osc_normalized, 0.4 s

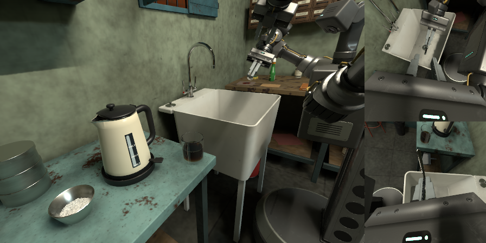R 359 107 510, 16 72 -68, 92 14 36, 5. L 290 226 659, 40 -58 -70, -91 -19 -36, 30. Camera 97 929 651, 59 -70 -40, -78 -62 -8

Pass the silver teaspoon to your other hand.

[-0.093, -0.012, 0.388, 0.109, -0.062, 0.056, 0.92, 0.076, -0.183, -0.109, 0.013, 0.005, -0.029, 0.45]
